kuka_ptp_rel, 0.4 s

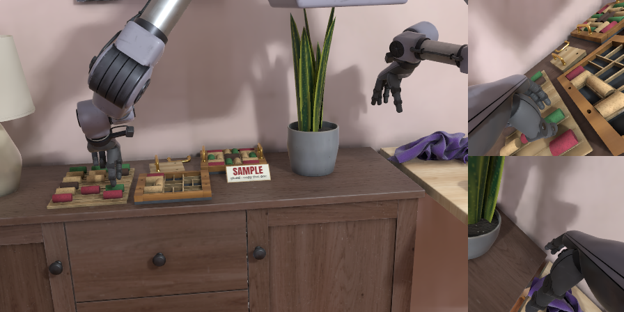R joints -37 28 137 9 -61 23, 301 -329 185, 0 1 -100, 100 0 0, 96, tips 15 -12 123, 26 105 124, 5 106 125, -16 106 122, -40 102 103. L joints -25 40 99 44 -35 -10, 347 457 48, 0 -1 -100, -98 20 0, 36, tips 15 -22 124, 23 -72 126, 5 -72 125, -11 -40 66, -27 -37 59. Torso joints 599. Base. Camera -1003 505 499, 92 -26 -29, -28 -96 -3

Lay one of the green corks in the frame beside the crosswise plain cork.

L: PTP_REL {A1 0.08, A2 -0.04, A3 -0.09, A4 -0.06, A5 -0.08, A6 0.25}
